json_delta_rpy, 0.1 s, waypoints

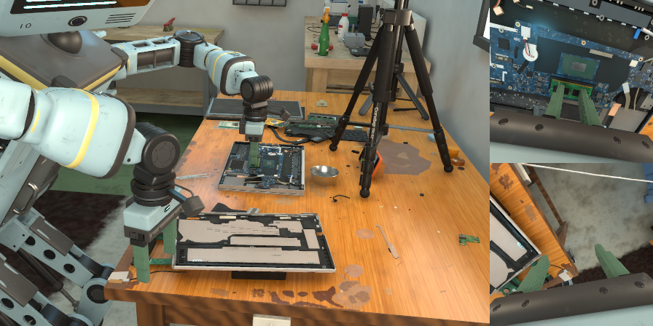R 423 -328 99, 0 0 -100, -25 -97 0, 79. L 531 315 30, 0 0 -100, 1 -100 0, 26. Base. Camera 642 -1027 597, -9 91 -40, 99 11 3

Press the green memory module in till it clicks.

{"right": {"position": {"x": 1.0, "y": 0.3, "z": -0.7}, "rotation": {"roll": -0.2, "pitch": 0.0, "yaw": -0.9}, "grip": 0.71}, "left": {"position": {"x": -0.5, "y": 0.4, "z": 16.1}, "rotation": {"roll": -0.1, "pitch": 0.2, "yaw": -0.1}}, "base": {"forward": 0.0, "left": -0.1, "turn_left": 0.0}}
